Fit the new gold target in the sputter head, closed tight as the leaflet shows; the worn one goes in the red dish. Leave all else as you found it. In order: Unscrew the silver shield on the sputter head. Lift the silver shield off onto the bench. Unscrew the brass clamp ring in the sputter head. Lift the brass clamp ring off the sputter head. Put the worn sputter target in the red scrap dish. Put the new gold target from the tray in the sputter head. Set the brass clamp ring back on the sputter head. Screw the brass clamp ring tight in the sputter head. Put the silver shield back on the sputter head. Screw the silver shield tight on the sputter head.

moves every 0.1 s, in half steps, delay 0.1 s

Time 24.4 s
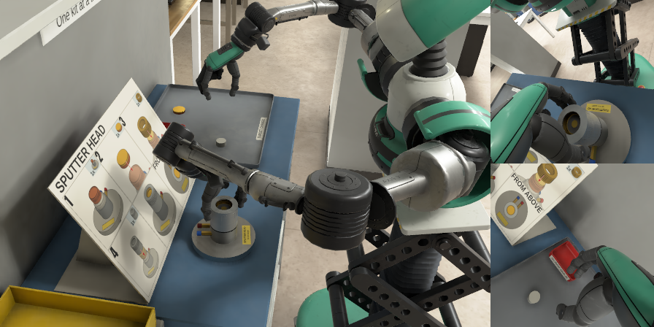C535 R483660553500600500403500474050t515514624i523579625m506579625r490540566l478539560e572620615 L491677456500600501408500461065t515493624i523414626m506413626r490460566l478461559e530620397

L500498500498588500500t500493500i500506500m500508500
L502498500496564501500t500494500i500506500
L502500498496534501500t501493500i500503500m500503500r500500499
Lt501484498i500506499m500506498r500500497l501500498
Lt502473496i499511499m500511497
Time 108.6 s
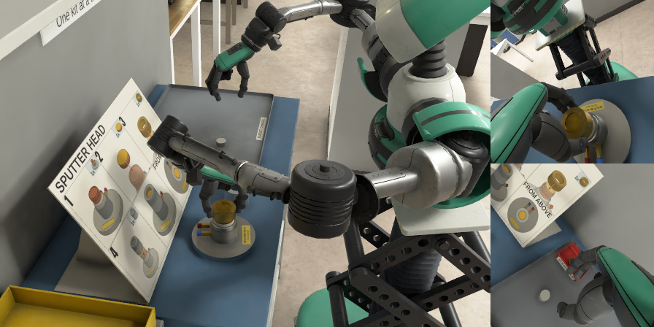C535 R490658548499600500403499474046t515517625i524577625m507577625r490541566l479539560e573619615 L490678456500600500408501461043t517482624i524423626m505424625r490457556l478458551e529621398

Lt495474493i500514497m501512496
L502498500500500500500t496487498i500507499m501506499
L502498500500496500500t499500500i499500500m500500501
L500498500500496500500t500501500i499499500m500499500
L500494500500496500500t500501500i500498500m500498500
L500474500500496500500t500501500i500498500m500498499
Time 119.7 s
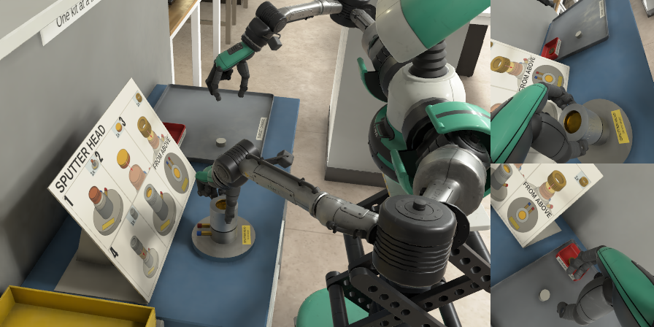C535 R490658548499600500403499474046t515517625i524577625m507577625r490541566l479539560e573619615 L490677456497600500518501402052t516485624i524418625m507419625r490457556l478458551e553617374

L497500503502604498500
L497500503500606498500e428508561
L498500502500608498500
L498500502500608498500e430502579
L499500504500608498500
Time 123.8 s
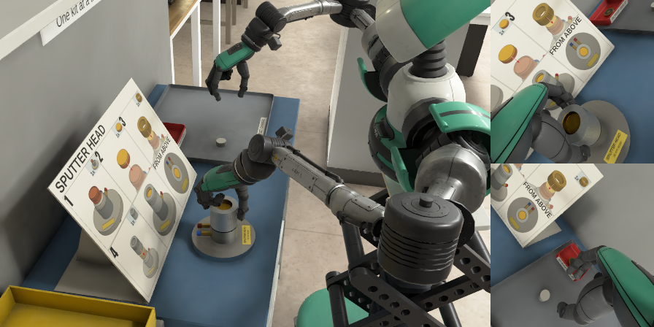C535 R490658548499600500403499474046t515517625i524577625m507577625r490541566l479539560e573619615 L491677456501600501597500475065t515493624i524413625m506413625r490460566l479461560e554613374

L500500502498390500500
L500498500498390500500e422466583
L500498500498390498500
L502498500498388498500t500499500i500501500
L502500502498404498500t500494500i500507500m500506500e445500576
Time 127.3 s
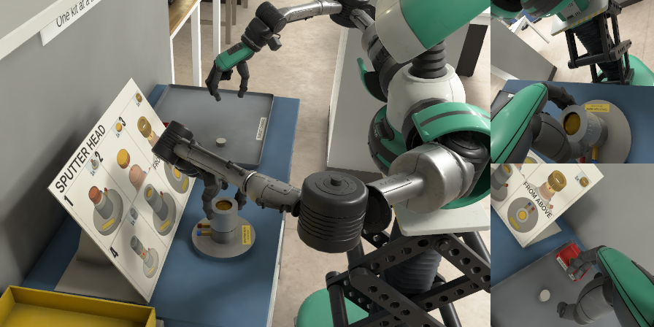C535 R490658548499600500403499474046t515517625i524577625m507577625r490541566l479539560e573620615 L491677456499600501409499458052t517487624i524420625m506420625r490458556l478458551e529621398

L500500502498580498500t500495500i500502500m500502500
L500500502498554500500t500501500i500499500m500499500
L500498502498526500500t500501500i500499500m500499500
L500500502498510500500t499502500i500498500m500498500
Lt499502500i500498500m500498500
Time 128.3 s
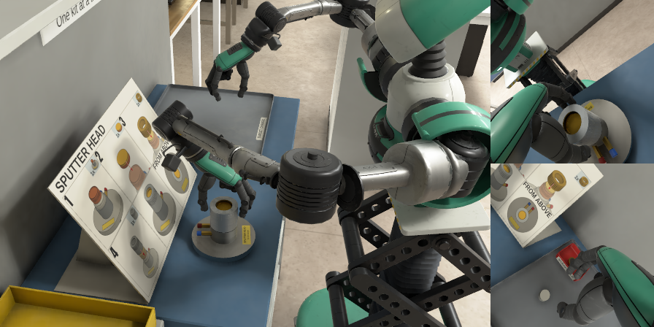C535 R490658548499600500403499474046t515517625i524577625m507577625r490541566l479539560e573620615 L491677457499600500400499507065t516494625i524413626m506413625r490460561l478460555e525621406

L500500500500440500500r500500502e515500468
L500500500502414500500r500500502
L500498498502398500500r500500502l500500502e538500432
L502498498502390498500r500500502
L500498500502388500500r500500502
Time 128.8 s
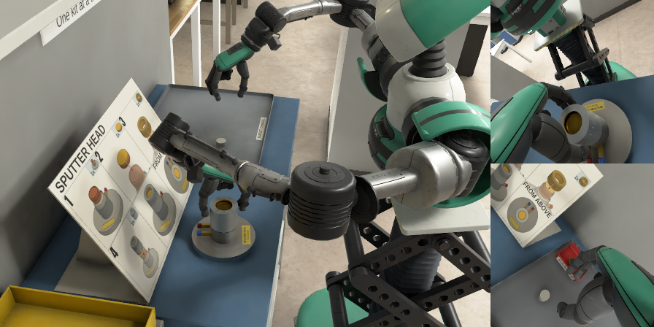C535 R490658548500600500403499474046t515517625i524577625m507577625r490541566l479539560e573619615 L491677457500600500422500437065t515493625i523413626m506413625r490460564l479462559e533621392

L500498500502388500500l500499501e566496421
L502498500502390500500
L502498500502390502500
L502500500502392502500e570488445
L500498500502398502500
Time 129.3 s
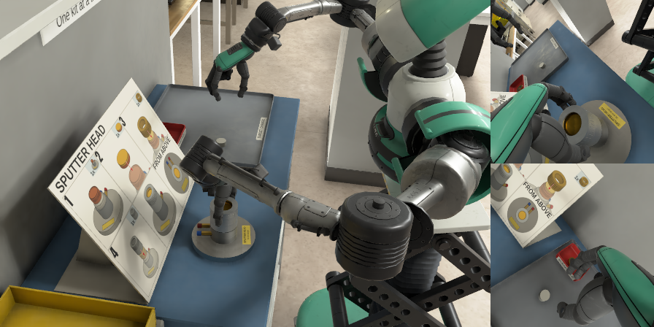C535 R490658548499600500403499474046t515517625i524577625m507577625r490541566l479539560e573620615 L491677457500600499499499400065t515493625i523413626m506413625r490460566l479461560e550620375

L500498500502406502500
L502498500502410502500
L502498500502414500500e523478491
L502498502500414500500e502482502
L500498502500412500500
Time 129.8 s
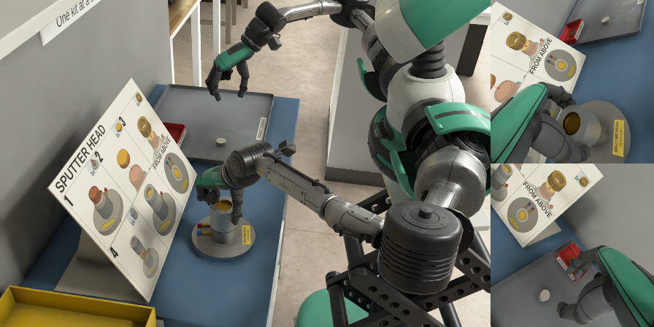C535 R490658548499600500403499474046t515517625i524577625m507577625r490541566l479539560e573620615 L491677456500600501573500431065t515493625i523413626m506413625r490460566l479461560e558616371

L500500500500406502500
L498500500500400500500
L500500500498392500500
L500498502498390500500e421468575
L500498502498388500500
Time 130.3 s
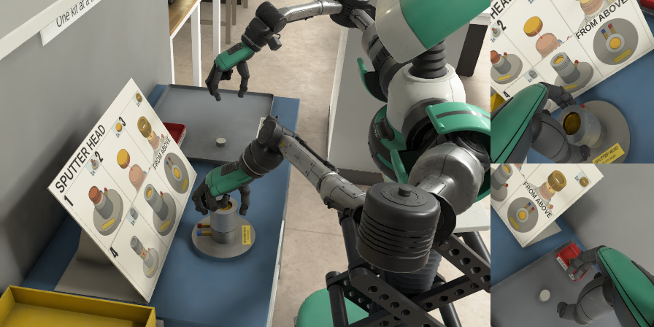C535 R490658548499600500403499474046t515517625i524577625m507577625r490541566l479539560e573620615 L491678456500600501599500512065t515493625i523413626m506413625r490460566l479461560e545611382

L500498500500388498500e427478592
L502500500500394498500t500498500i500502500m500503500
L502500500498416498500t500492500i500508500m500508500
Re500502500 L502500502497440497500t500499500i500503500m500504500e471494552
L502500502497468497500t500492500i500503500m500504500r500500499l500500499
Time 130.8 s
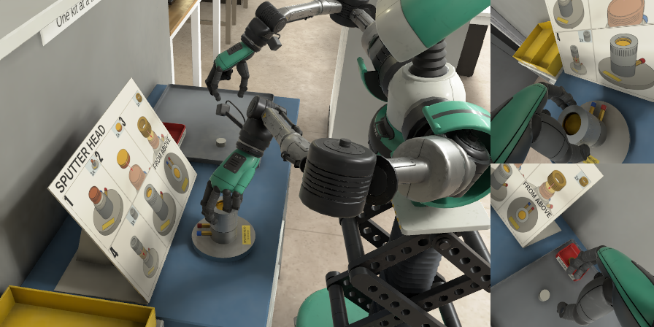C535 R490658548499600500403499474046t515517625i524577625m507577625r490541566l479539560e573619615 L491677456499600501555499584056t515489625i523418626m506418626r490460566l479461560e531609399

Lt501482498i499507499m500508498r500500497l500500497
Lt502471495i499513499m499513497l501500497
L500498500500500500500i499513498m499514496r500500497
L500498498500504500500t502471494i499516498m499517496r500500497l501499498
L500498498500528500500m500517496l500500498
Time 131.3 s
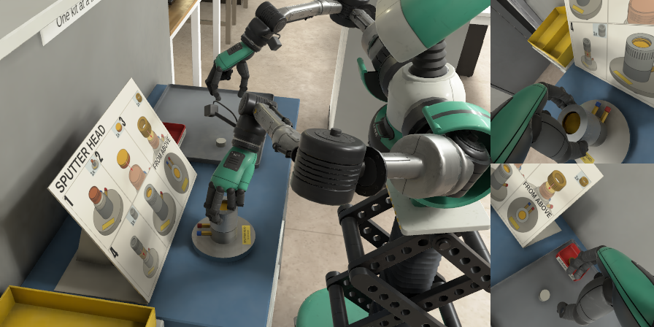C535 R490658548499600500403499474046t515517625i524577625m507577625r490541566l479539560e573620615 L491677456500600500547500588052t515486625i523419625m506419625r490460562l479461556e530608401

L500498500500556500500r500500497l500500498e526492459
L500500500500584502500m500515496r500500497l500500498
L500500500500602502500e557502424
L500500500498610502500t502470493r500499498l500499498
L500500500498610502500
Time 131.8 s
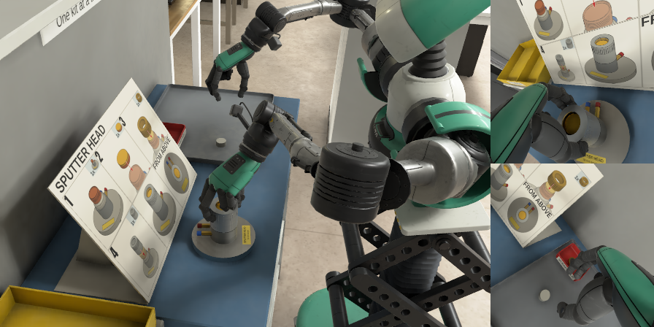C535 R490658548499600500403499474046t515517625i524577625m507577625r490541566l479539560e573619615 L491678456500600501591499542052t515487625i524420625m506419625r490460558l479460553e542608385

L500500500500610502500e579528423
L500500500500610500500r499499499l500499499
L500500500500602502500
L500500500500592502500
L498500500500586502500r500498499
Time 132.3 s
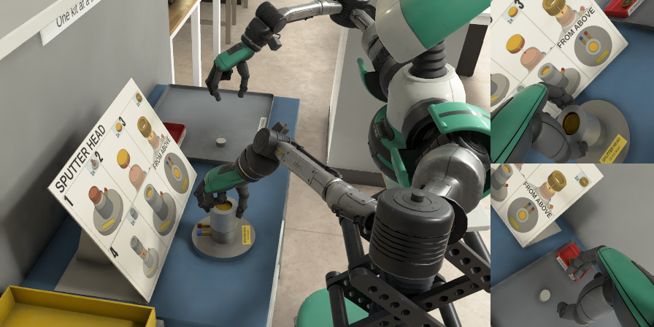C535 R490658548499600500403499474046t515517625i524577625m507577625r490541566l479539560e573620615 L491678456500600500587500451052t514487624i524420625m506419625r490459557l478459552e557615372

L498500502500584500500
L498500502500582500500
L498500502500586500500
L498500502502594500500
L500500502502594500500
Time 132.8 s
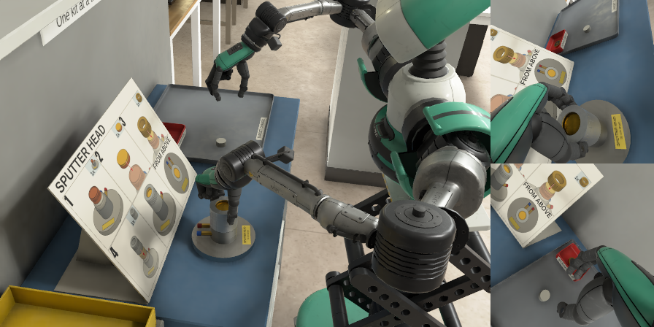C535 R490658548499600500403499474046t515517625i524577625m507577625r490541566l479539560e573620615 L491678456500600500530500405052t515487624i524420625m506420625r490457556l478458551e552619374

L500500502502584500500e451508536
L500500502500572500500
L500500502500560500500
L500500502500552500500
L500500502500550500500
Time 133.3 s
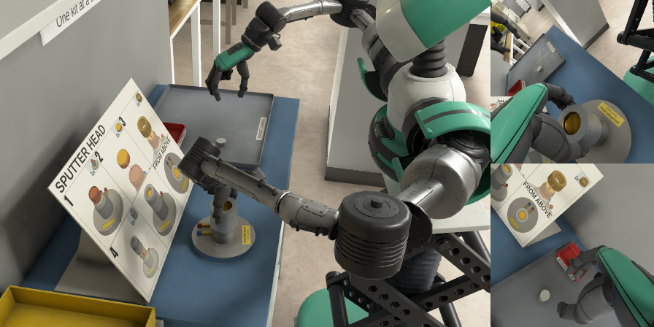C535 R490658548499600500403499474046t515517625i524577625m507577625r490541566l479539560e573619615 L491678456499600501466501406052t516487624i524420625m506420625r490457556l478459551e542621382

L500500502498550500500
L500500502498550500500e466496539
L500500502498550498500t499470493m500514497
L502500502498550498500
L502500502500550500500
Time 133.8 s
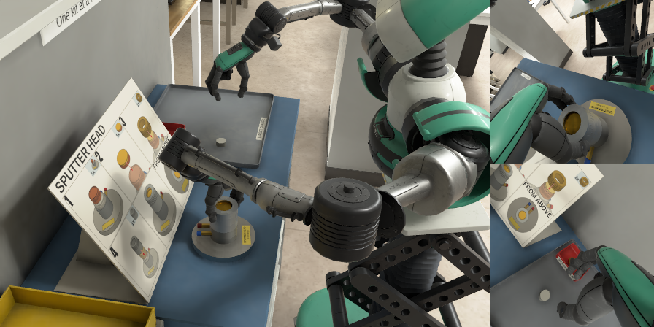C535 R490658548499600500403499474046t515517625i524577625m507577625r490541566l479539560e573620615 L491678457499600501427500432052t518487624i523420625m506421625r490457556l478459551e534622390

L502500502500552500500t496470494
L502500500498546498500e477494536
L502500500496534499500
L502500500498524500500t493470493
L502498500500494500500
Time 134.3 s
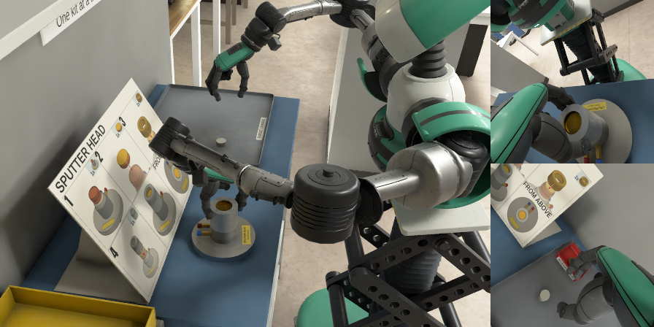C535 R490658548499600500403499474046t515517625i524577625m507577625r490541566l479539560e573620615 L491678457500600501409500458051t521487625i523419625m505422625r490457556l478459551e530621397

Lt490470493m502512497
hold
L500500500500504500500
hold
L502498500500502500500t495481497i500510499m501509498
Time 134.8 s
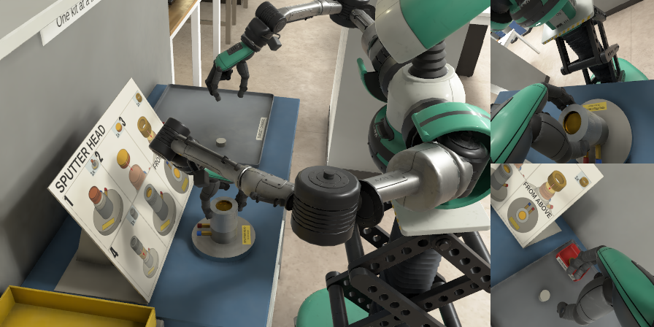C535 R490658548499600500403499474046t515517625i524577625m507577625r490541566l479539560e573620615 L491678457500600501412500453051t517486624i524419625m505421625r490457556l478459551e530622396

L502498500500500500500t498495500i500502500m500502500
L500498500500496500500t500501500i500499500m500499500
L500498500500496500500t500501500i500498500m500498500
L500490500500496500500t500501500i500498500m500498500
L502470500t500502500i500498500m500498500
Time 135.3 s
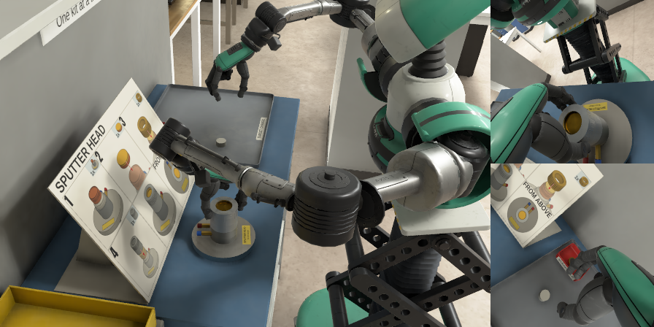C535 R490658548499600500403499474046t515517625i524577625m507577625r490541566l479539560e573620615 L491678457500600501413500450056t518489625i524417625m505419626r490457556l478459551e531622395

L503448493500494500500t499507500i500494500m500494500r500501502l500501501e508476492
L505432476500478500500i500494500m501493500r500500504l500501504e526472470
L506428454500458500500t498504500i500497500r500501503l500501503e543474447
L509444430500438498500r500502506l501501505e565484426
L512462417500426498500t499499500r500502505l501501504
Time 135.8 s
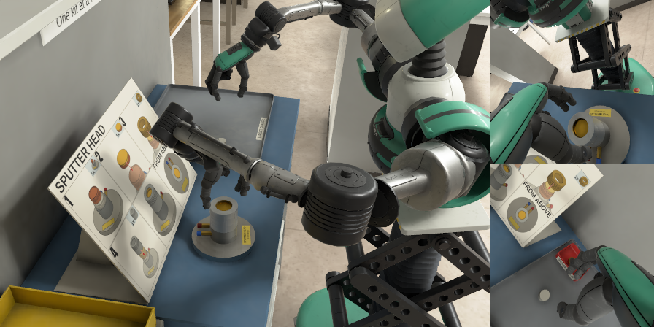C535 R490658548500600500403499474046t515517625i524577625m507577625r490541566l479539560e573620615 L491663450499600501426500433069t516496625i524411626m506412626r490458560l478460555e539616385

L513470411500422498500r500501505l501501504
L514472415500424498500r500500502l500500502
L511474424500432500500r500500502l500500501
L509478441500444500500r500500501
L505488466500468500500
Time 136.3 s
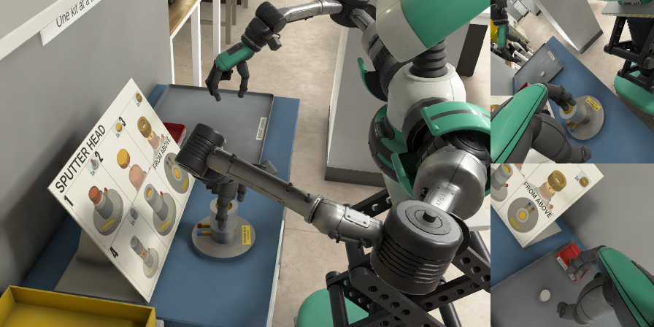C535 R490658548499600500403499474046t515517625i524577625m507577625r490541566l479539560e573619615 L495656429500600500482500402069t515495625i524412626m506411626r490460566l479461559e562619369

hold
hold
hold
hold
hold
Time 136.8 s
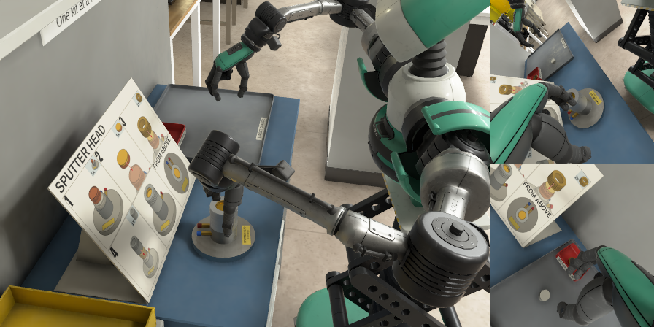C535 R490658548499600500403499474046t515517625i524577625m507577625r490541566l479539560e573619615 L495655427500600500491500400069t515495625i524412626m506411626r490460566l479461559e564619368

hold
hold
hold
hold
hold
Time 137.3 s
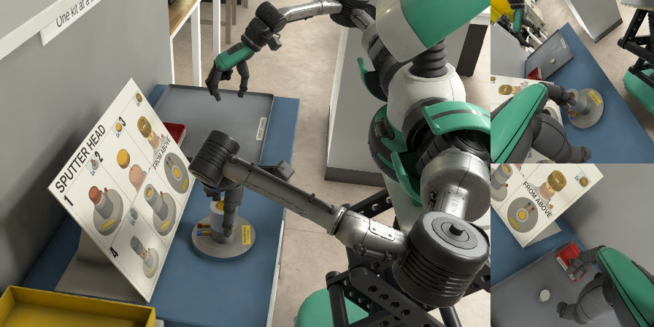C535 R490658548499600500403499474046t515517625i524577625m507577625r490541566l479539560e573619615 L495655427500600500491500400069t515495625i524412626m506411626r490460566l479461559e564619368

hold
hold
hold
hold
hold
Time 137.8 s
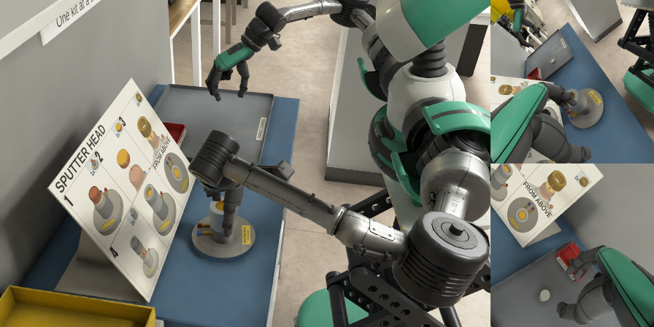C535 R490658548499600500403499474046t515517625i524577625m507577625r490541566l479539560e573619615 L495655427500600500491500400069t515495625i524412626m506411626r490460566l479461559e564619368

done
